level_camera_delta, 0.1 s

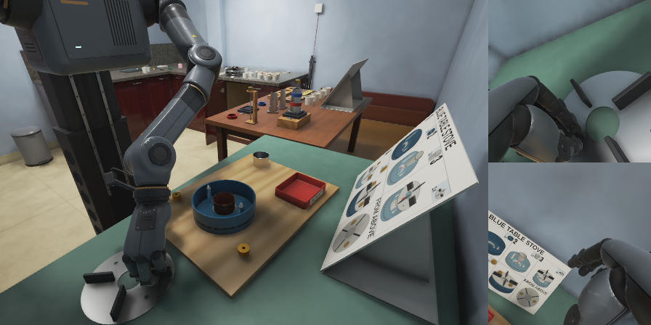R 70 -133 502, 0 100 0, 83 0 -56, 96, tips 17 -13 122, 29 106 123, 6 107 125, -18 107 121. L -186 404 310, 1 100 0, -7 0 100, 1, tips 17 -37 123, 24 -55 125, 6 -55 124, -14 -43 57. Camera 424, 0 47 88, 100 1 0

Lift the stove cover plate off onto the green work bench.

R500500500 L500500500500500500503t500501500i500498500m500498500r500500500
